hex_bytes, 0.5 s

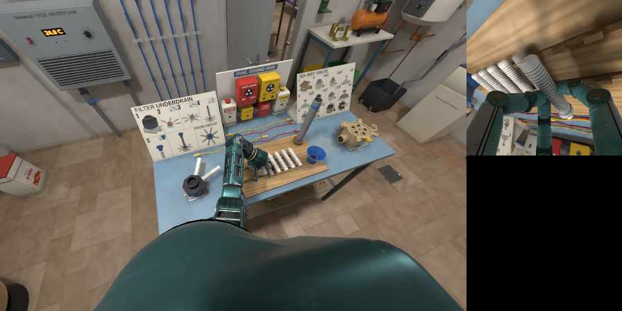R 148 714 450, 37 87 32, -77 9 64, 11, tips 0 -6 145, 24 14 153, -7 4 147. Base. Head -26 55. Camera 1639, 0 82 57, 100 0 0

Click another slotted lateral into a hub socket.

74D8BF74F7457BA90ADCB800800800800800800800800800800800800800800
